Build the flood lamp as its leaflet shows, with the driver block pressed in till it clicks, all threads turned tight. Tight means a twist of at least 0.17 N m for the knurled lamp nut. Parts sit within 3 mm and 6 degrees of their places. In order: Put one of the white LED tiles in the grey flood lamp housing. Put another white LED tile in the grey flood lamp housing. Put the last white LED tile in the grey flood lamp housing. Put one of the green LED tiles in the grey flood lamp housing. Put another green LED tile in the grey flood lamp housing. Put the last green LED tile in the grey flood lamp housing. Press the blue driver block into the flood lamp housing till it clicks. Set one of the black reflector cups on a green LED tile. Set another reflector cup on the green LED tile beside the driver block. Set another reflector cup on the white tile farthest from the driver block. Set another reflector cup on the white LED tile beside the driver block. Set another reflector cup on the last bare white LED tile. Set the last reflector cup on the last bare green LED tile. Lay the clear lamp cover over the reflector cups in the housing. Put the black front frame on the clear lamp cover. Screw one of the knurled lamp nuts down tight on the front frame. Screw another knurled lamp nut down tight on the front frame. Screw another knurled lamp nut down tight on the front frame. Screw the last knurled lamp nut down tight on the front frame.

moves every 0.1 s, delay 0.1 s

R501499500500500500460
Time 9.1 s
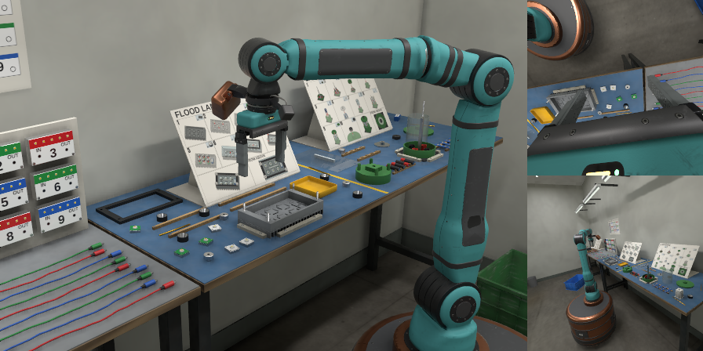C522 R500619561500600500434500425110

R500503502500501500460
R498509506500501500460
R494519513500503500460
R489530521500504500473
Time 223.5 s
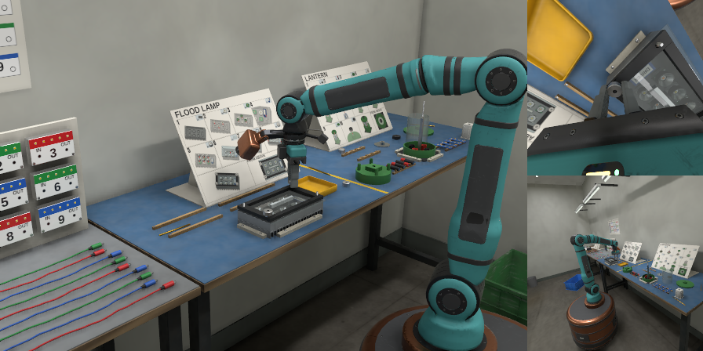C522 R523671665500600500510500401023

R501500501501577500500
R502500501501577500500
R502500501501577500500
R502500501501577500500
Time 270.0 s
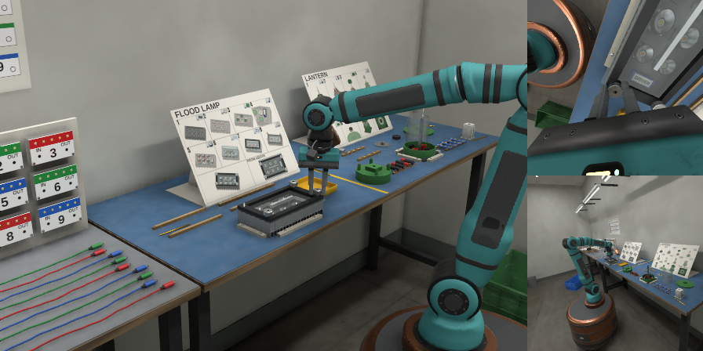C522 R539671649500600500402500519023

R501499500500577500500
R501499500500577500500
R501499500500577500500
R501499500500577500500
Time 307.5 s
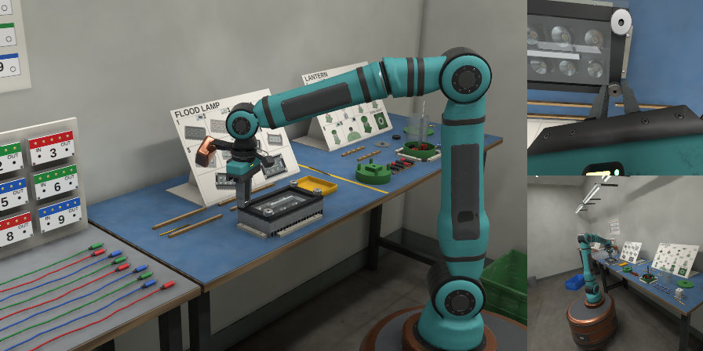C522 R488671629500600500446500416023

R502499500500576500500
R502499499500576500500
R502499499500577500500
R502499499500577500500
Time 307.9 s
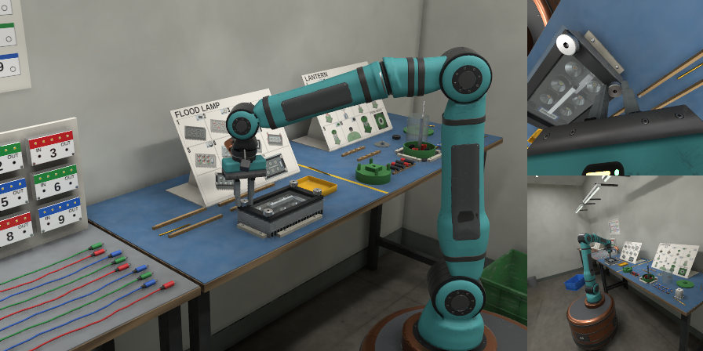C522 R488671629500600500402500481023

R502499499500577500500
R502499499500577500500
R502499499500577500500
R501499499500576500500
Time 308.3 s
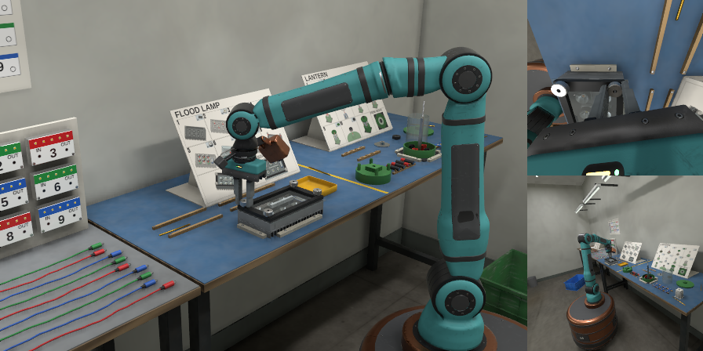C522 R488671629500600501419500559023

R501499499500575501500
R501499499500558501500
R501499500500536501500
hold
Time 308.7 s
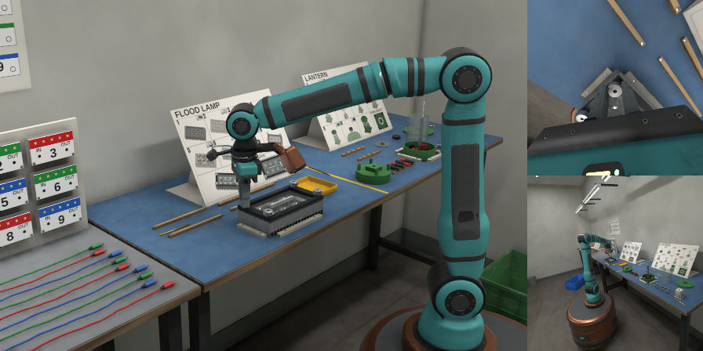C522 R488671629500600501480499598023

hold
hold
hold
R501499500499478500511
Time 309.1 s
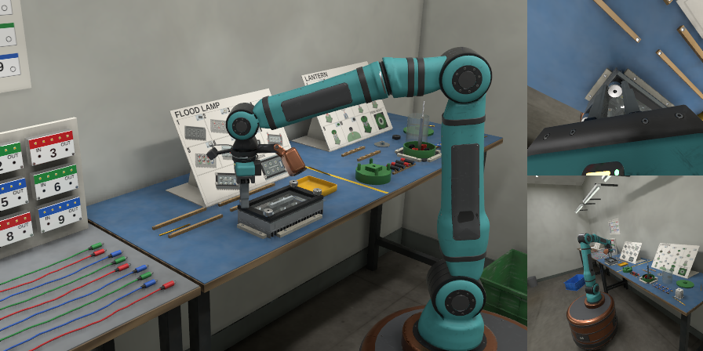C522 R488671629500600501488499599023

R501499500499456500500
R501499500500436500500
R501498500500428500500
R501498499500425500500
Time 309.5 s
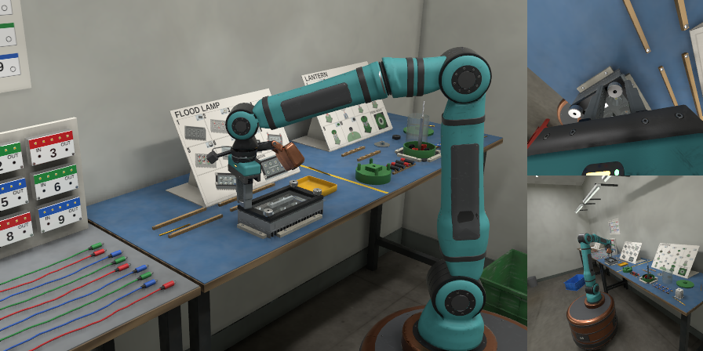C522 R488671629500600500448500585034

R501498500500425500500
R502499500500425500500
R502499500500425501500
R502499500500425501500
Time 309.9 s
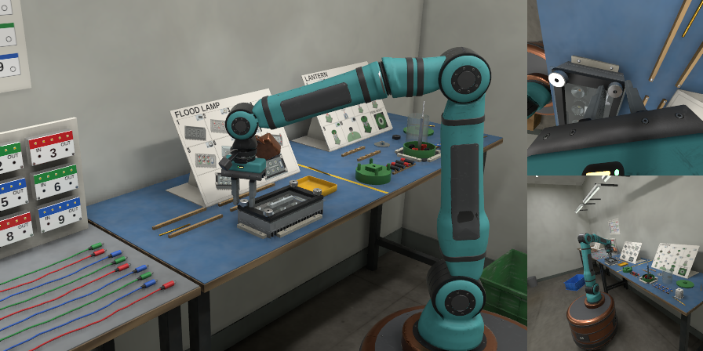C522 R488671629501600500402501522034

R501498500500425501500
R501498500500425500500
R501498500500425500500
R501499500500425500500
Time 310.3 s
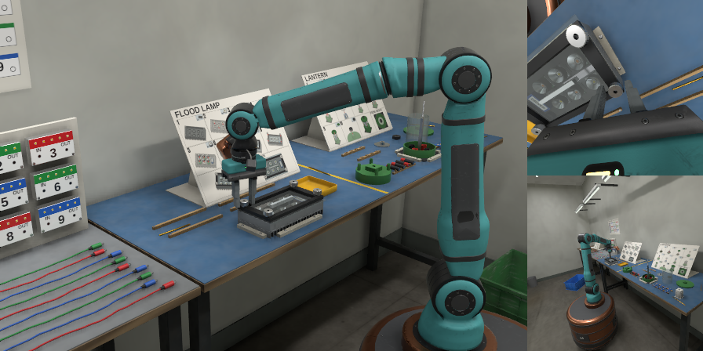C522 R488671629500600500416500445034

R501499500500425501500
R501499500500425501500
R502499500500425501500
R502498500500425500500
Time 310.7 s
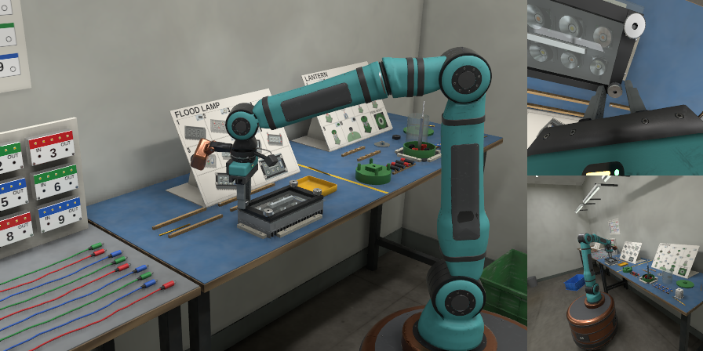C522 R488671629500600501481501402034

R502498500500425500500
R501498500500430500500
R501499500499449500500
hold
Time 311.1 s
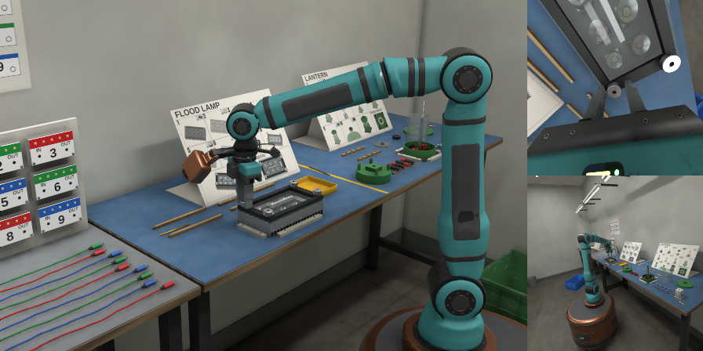C522 R488671629500600501548501412034

R501499501499488500500
hold
hold
hold
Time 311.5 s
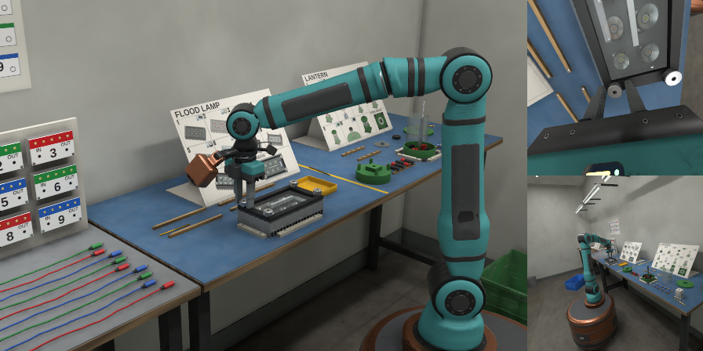C522 R488671629500600500569500428034

R501498500500523500466
R501498500500546500500
R501498500500566500500
R501499500500573500500
R501499500500575500500
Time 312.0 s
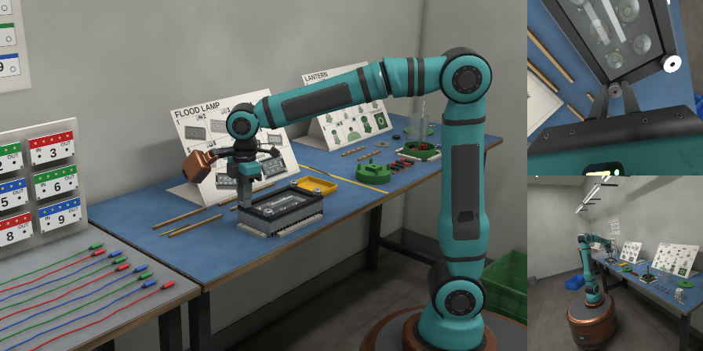C522 R488671629500600500540500409023

R501499500500576500500
R501499500500577500500
R501499500500577500500
R501499500500577500500
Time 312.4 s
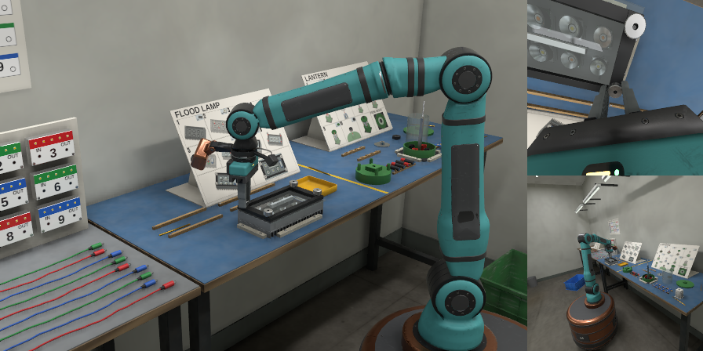C522 R488671629500600500462500407023

R501499500500576500500
R501499500500576500500
R501499500500572500500
R502499500500554500500
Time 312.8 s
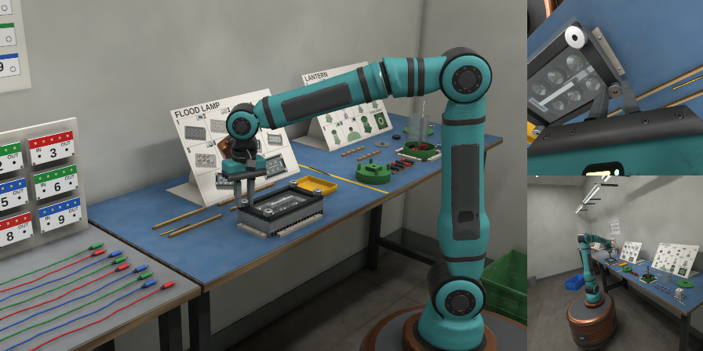C522 R488671629500600500407500464023

R502499500500532500500
hold
hold
hold
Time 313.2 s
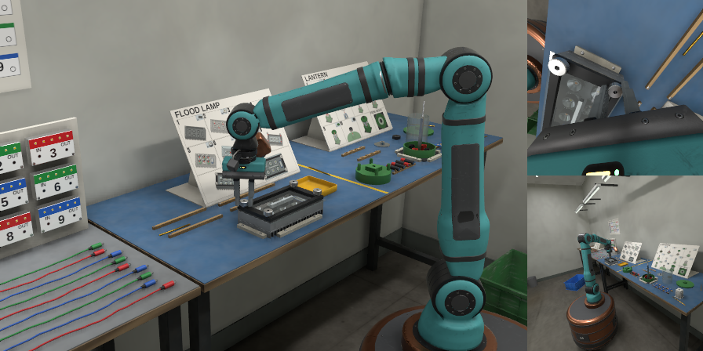C522 R488671629499600500400499509023

hold
R502499501500518500500
R502499501500535500500
R502499501500550500500
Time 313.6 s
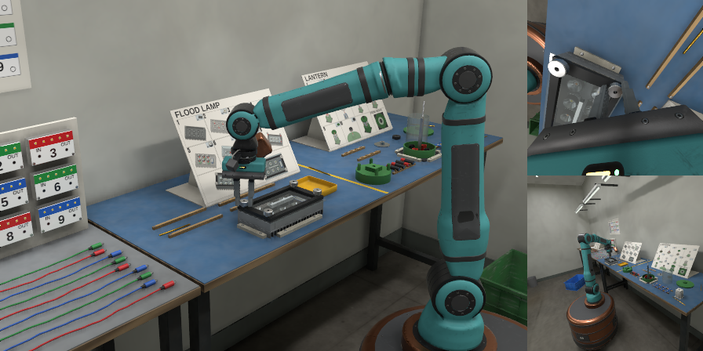C522 R488671629499600500401499513023

R502499500500553500500
R502498500500540499500
hold
hold
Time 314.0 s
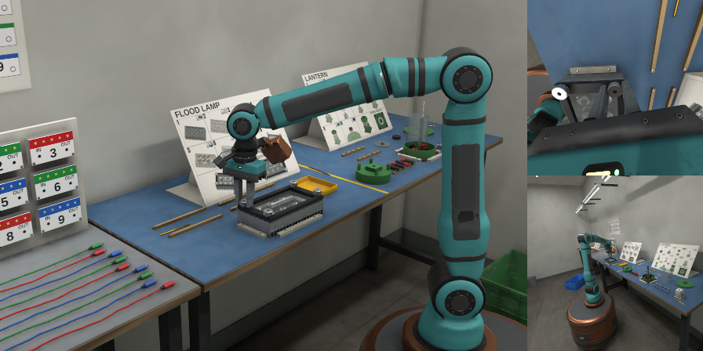C522 R488671629499600501420499560024

R502498500500504500500
hold
hold
hold
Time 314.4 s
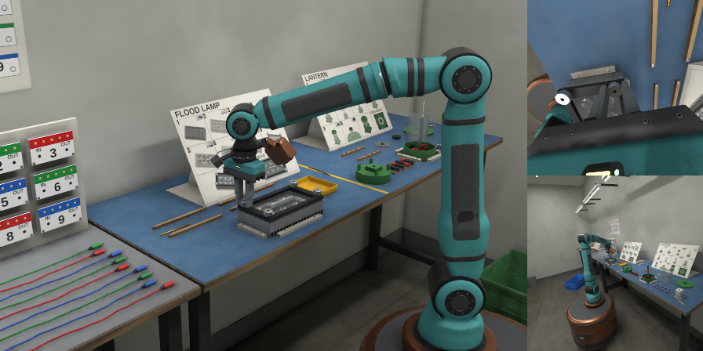C522 R488671629500600500425500566023

R501498500500501500511
hold
R501499500500500500500
R501499500
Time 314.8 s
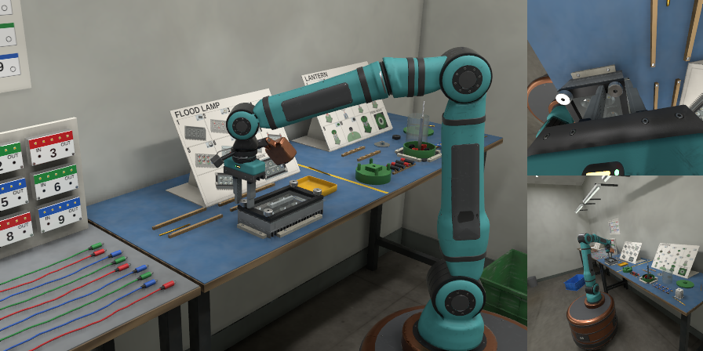C522 R488671629500600500425500566034

hold
hold
R501489500500500500525
R502479500
R503462500
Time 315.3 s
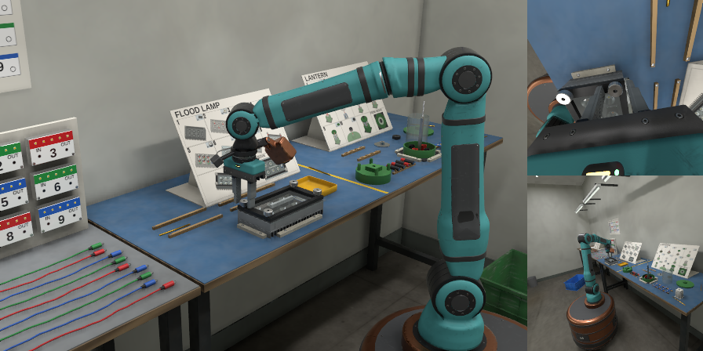C522 R488670629500600500425500566050

R506451499
R513443499
R522443498
R531446497
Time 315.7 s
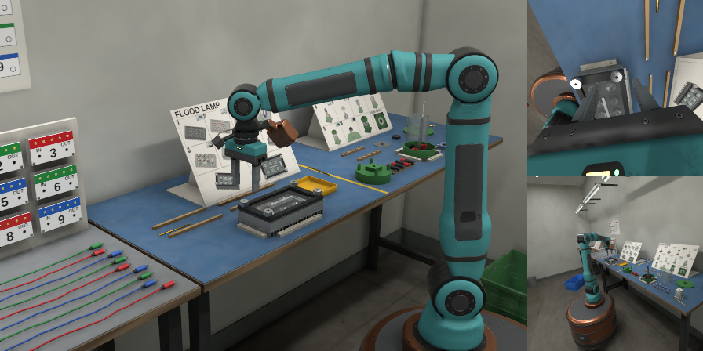C522 R490656628500600501425500566059

R537451496
R535460496
R529470497
R518482498
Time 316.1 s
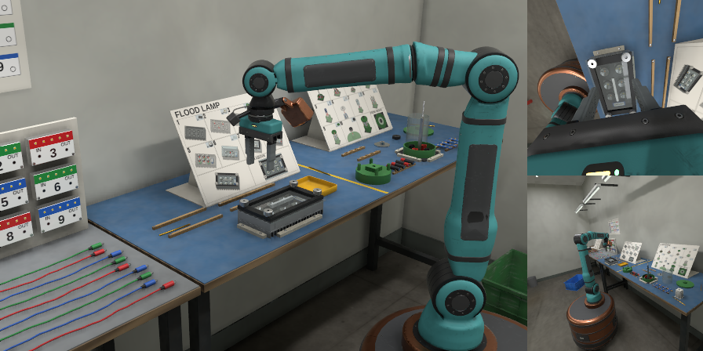C522 R500642627500600501425499566059

hold
R504496500
hold
R502498500
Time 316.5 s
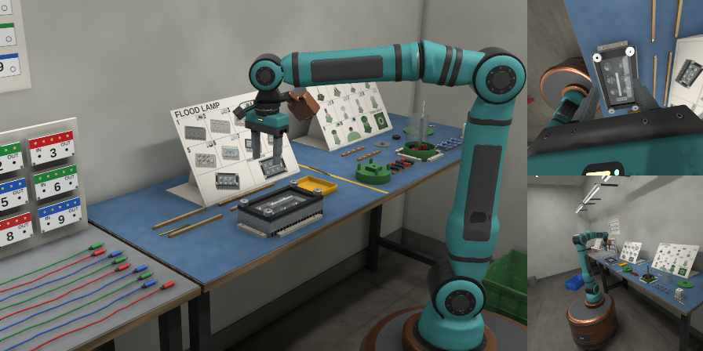C522 R503639627500600500425500566059

hold
hold
hold
hold
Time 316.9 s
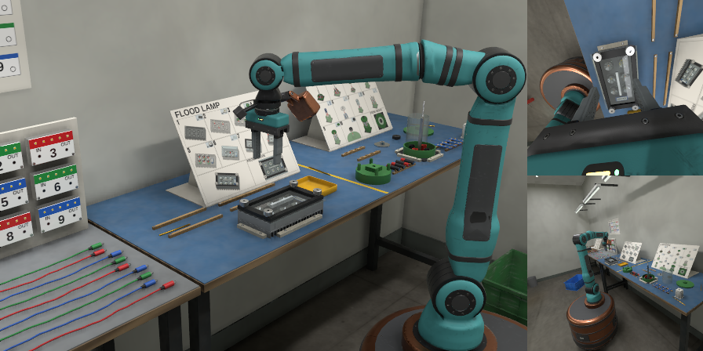C522 R503638627500600500425500566059

hold
hold
hold
hold
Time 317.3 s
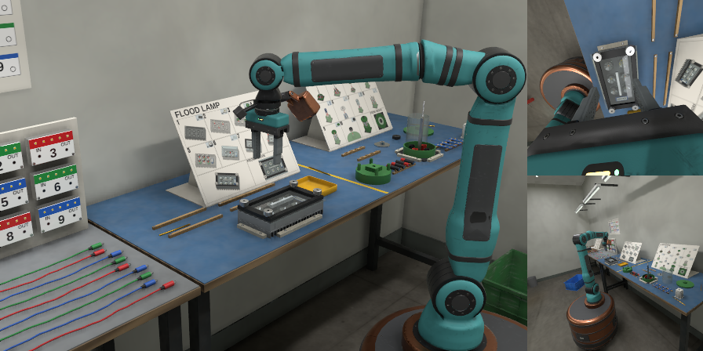C522 R503638627500600500425500566059

done
